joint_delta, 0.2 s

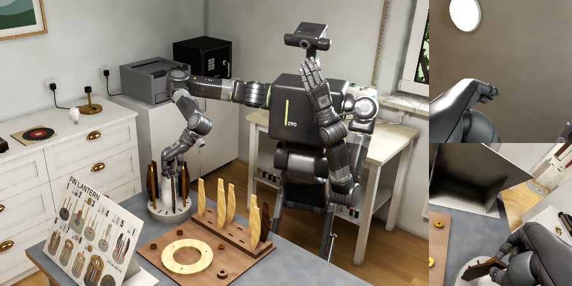R joints 117 71 -125 121 -127 86 -75, 421 -407 1052, 3 -3 -100, 61 -79 4, 5, tips 15 33 124, 16 61 125, 6 43 74, -10 40 66, -22 39 59. L joints 28 -2 -18 136 -60 25 -168, 221 38 1453, -58 -62 53, -65 -4 -76, 96, tips 15 12 123, 21 -106 124, 4 -106 125, -13 -107 122, -28 -104 102. Torso joints 381. Base. Camera 1668 295 1885, -83 -35 -44, -39 92 0

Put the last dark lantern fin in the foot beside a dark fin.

R531502525502535532471501t500500500i499500500m500500500r500500500l500500499 B500500500
